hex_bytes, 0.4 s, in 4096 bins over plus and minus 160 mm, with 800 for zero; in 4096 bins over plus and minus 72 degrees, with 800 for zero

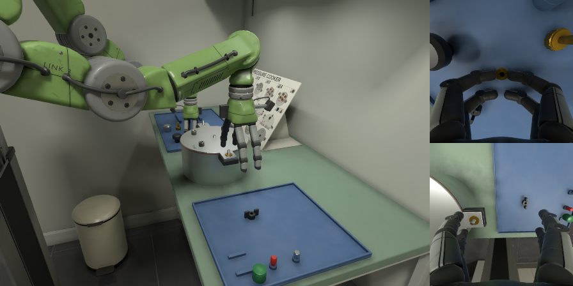R 62 308 627, 0 100 0, 31 0 -95, 126, tips 18 -74 147, 18 74 147, -18 74 147, -18 -73 147. L -108 461 1118, 0 100 0, 1 0 100, 15, tips 19 16 131, 18 -15 131, -18 -13 131, -18 13 131. Base. Camera 465, 0 41 91, 100 1 0

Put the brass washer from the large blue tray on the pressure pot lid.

800804800800800800003800800800800800800800800800800800800800800800800800800DDC80081E7FF8007EB8008008467FE8007BB7FE800800800
